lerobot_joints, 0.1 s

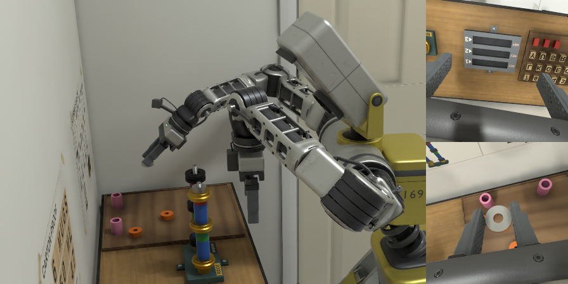R joints 114 62 -108 108 -112 55 49, 564 -275 210, 72 7 -69, 10 -100 0, 33. L joints 145 59 -106 115 130 -107 58, 305 245 322, 0 0 -100, 0 100 0, 110. Torso joints 273. Base. Camera 363 1465 945, 1 -93 -37, -100 1 -5
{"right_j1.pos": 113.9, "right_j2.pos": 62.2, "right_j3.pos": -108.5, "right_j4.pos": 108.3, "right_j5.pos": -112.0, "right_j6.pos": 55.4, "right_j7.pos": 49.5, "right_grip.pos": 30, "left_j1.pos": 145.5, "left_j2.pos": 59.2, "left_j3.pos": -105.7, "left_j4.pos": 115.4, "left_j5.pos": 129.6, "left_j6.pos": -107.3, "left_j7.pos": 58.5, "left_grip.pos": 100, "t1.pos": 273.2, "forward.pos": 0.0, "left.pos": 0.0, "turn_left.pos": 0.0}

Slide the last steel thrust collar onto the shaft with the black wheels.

{"right_j1.pos": 118.3, "right_j2.pos": 60.4, "right_j3.pos": -107.1, "right_j4.pos": 115.2, "right_j5.pos": -110.7, "right_j6.pos": 61.2, "right_j7.pos": 55.3, "right_grip.pos": 21, "left_j1.pos": 145.5, "left_j2.pos": 59.2, "left_j3.pos": -105.6, "left_j4.pos": 115.4, "left_j5.pos": 129.6, "left_j6.pos": -107.3, "left_j7.pos": 58.5, "left_grip.pos": 100, "t1.pos": 273.1, "forward.pos": 0.0, "left.pos": 0.0, "turn_left.pos": 0.0}
